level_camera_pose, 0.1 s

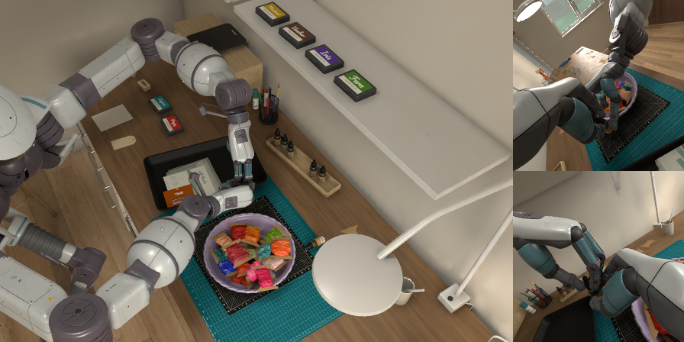R -49 1190 976, 8 53 85, 100 -1 -9, 9, tips 22 36 153, 24 75 155, 9 56 79. L -51 1146 985, 1 100 1, -31 -1 95, 10, tips 21 -41 153, 34 -72 154, 9 -71 154. Camera 1359, 0 76 65, 100 0 0
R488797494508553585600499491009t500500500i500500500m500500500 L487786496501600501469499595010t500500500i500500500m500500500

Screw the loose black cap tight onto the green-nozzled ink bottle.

R489797494496552585600500505000t506537486i507465484m500499501 L487786496500600500496500600000t501492498i499505498m500502498
